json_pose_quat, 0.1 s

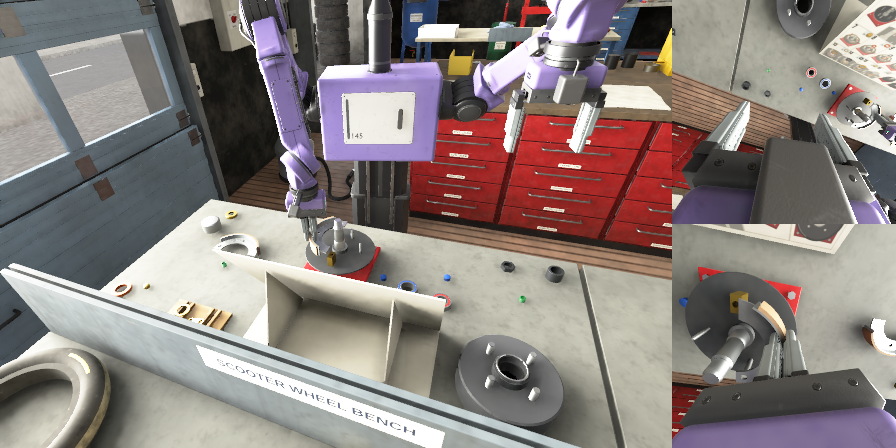R 395 -161 109, 0 1 -100, 14 -99 -1, 8. L 508 294 415, 0 0 -100, 0 -100 0, 94. Base. Camera 1104 50 672, -79 -16 -59, -15 99 -7
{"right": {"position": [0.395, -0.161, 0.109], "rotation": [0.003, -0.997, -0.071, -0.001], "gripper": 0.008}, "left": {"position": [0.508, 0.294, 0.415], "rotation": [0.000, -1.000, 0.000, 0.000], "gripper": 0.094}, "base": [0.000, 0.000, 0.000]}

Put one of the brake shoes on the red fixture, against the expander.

{"right": {"position": [0.396, -0.161, 0.095], "rotation": [0.003, -0.997, -0.071, 0.000], "gripper": 0.000}}
